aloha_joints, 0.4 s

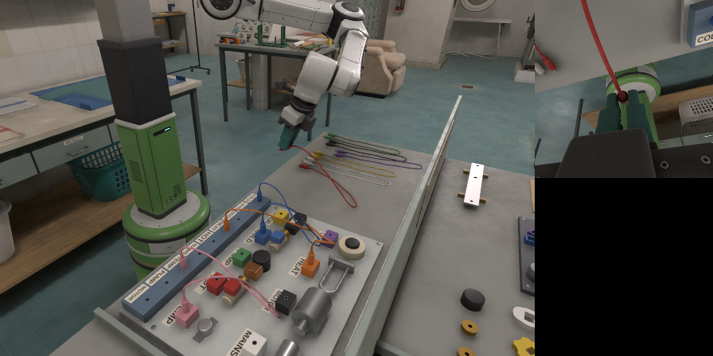R joints -43 81 111 114 -92 -84 -65, 595 -81 148, -37 5 -93, -12 -99 0, 12. Torso joints 564. Base. Camera 1001 -837 535, -45 73 -50, 85 52 -1
[-0.759, 1.407, 1.945, 1.994, -1.614, -1.464, -1.127, 0.12, 0.564, 0.000, 0.000, 0.000]

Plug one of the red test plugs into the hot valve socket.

[-0.495, 1.424, 1.863, 2.112, -1.382, -1.415, -1.469, 0.00, 0.564, 0.000, 0.000, 0.000]
